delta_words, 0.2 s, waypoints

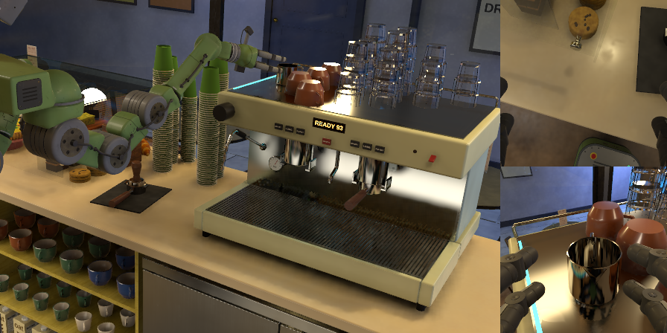R 95 369 1984, 81 23 54, 55 0 -83, 77, tips 18 -47 147, 18 46 147, -18 45 147, -18 -45 147. L -653 647 1984, 13 88 45, 96 0 -27, 126, tips 18 74 147, 18 -74 147, -18 -74 147, -18 74 147. Camera 901, 2 35 94, 100 -6 0

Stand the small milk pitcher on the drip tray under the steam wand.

R right 18 down 12 away 2 cw 3 close 6t500501500i500497500m500498500r500502500 L right 0
